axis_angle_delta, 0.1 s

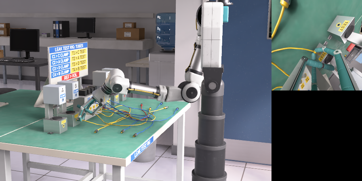R 657 -80 39, 67 -6 -74, 74 -7 67, 40, tips 0 53 154, 11 -9 196, -6 -10 195. Base. Camera -22 1854 562, 20 -96 -18, -98 -20 0

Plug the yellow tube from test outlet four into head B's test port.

position: 0.9 -0.4 0.2; rotation: -0.14 -0.94 -0.30 0.6; gripper: 4.0; thumb: 0.0 0.0 0.0; index: -2.4 0.6 -0.6; middle: 2.0 0.8 -0.5
base: 0.0 0.0 0.0
